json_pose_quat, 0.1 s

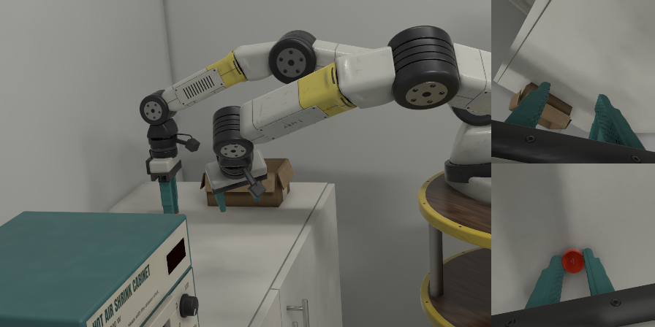R 606 -648 29, 0 0 -100, 63 78 0, 29. L 577 -334 135, -31 -62 -72, 94 -30 -15, 62. Camera 1251 995 642, -45 -85 -28, -87 48 -8
{"right": {"position": [0.606, -0.648, 0.029], "rotation": [0.002, 0.333, 0.943, 0.000], "gripper": 0.029}, "left": {"position": [0.577, -0.334, 0.135], "rotation": [0.161, 0.730, 0.571, -0.340], "gripper": 0.062}}

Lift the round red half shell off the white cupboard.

{"right": {"position": [0.606, -0.647, 0.029], "rotation": [0.000, 0.333, 0.943, 0.001], "gripper": 0.025}, "left": {"position": [0.578, -0.334, 0.134]}}
